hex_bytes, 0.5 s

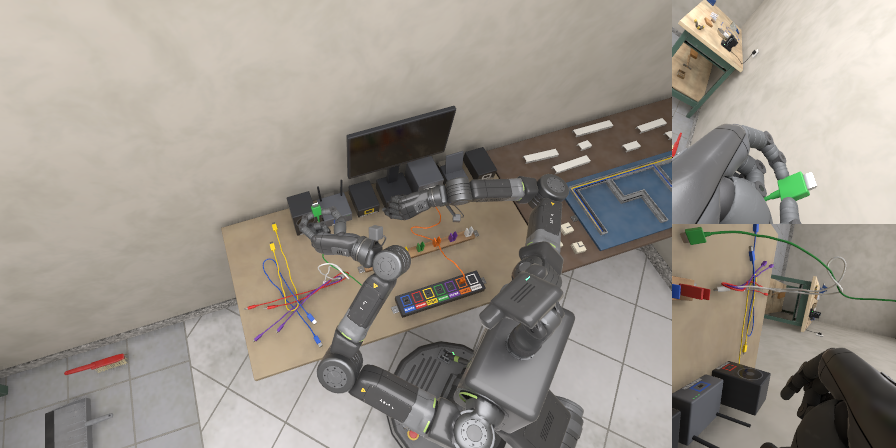R 136 1232 744, -62 53 58, -68 0 -73, 29, tips 15 17 124, 15 78 126, 6 43 74, -10 40 66, -21 39 60. L -81 909 532, -37 11 92, 92 -7 38, 7, tips 19 -31 107, 22 -61 109, 7 -45 63, -10 -43 56, -22 -42 51. Base. Camera 1461, -3 88 48, 100 4 0

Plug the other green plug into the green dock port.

80380C802800800800B34800800800800800800800800800800800800800800800A9789A88A7037A3814FFF8137F4800800800800800800800800800800800800800800800800
